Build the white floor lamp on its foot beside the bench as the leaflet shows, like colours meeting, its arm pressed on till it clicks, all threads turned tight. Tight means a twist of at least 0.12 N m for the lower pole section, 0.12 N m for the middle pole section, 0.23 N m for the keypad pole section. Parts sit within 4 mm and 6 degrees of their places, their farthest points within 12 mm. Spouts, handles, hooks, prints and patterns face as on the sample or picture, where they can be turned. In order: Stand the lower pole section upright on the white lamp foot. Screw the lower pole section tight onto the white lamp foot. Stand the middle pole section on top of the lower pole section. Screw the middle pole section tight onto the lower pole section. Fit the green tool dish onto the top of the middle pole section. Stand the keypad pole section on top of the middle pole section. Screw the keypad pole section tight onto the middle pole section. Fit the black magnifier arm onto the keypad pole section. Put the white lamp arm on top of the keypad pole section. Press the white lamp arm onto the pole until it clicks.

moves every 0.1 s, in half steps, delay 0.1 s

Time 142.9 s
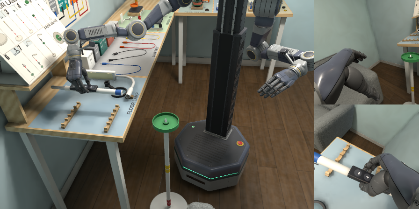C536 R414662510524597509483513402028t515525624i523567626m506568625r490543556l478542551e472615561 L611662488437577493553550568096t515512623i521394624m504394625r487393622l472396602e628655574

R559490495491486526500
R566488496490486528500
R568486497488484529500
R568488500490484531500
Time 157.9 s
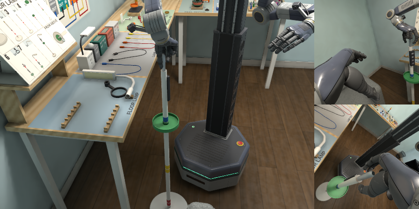C536 R504625495500600500533500594042t515518625i523575626m507575625r490541566l479539559e490563542 L611612488437577493553550568096t515512623i521394624m504394625r487393622l472396602e628604574

hold
Rt500506500i500493500m499495500
R500500503
R500502506i500493500m500495500
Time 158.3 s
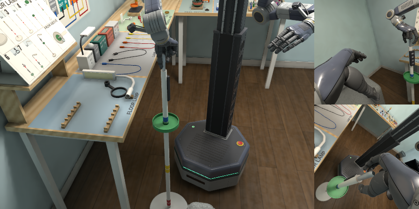C536 R504625495500600500534500594037t515521625i523572626m506573625r490541566l479539559e490563542 L611612488437577493553550568096t515512623i521394624m504394625r487393622l472396602e628605574

R500504506t500505500i500493500m500495500
Rt500504500i500493500m500495500
R499502504t500505500i500493500m500495500
R500502506t500505500i500493500m500495500
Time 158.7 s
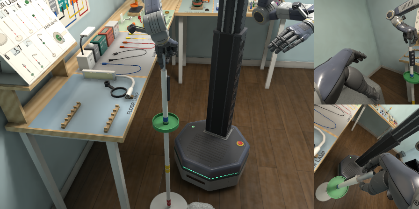C536 R504626495500600500534500594024t515526625i523563626m506567625r490541566l479539559e490564542 L611612488437577493553550568096t515512623i521394624m504394625r487393622l472396602e628605574

Rt500505500i500493500m500495500
Rt500505500i500493499m500495500
Rt500505500i500492499m500495500
Rt500501500i500498499m500495500
